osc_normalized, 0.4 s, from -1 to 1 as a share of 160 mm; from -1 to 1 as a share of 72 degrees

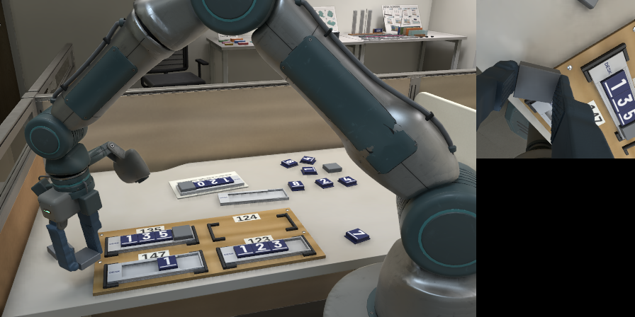R 433 438 61, 7 -10 -99, 54 -83 13, 43. Base. Camera -323 473 532, 84 -38 -38, -41 -91 0

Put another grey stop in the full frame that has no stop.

[-0.166, -0.586, 0.067, 0.000, -0.001, -0.438, 0.22, 0.000, 0.000, 0.000]
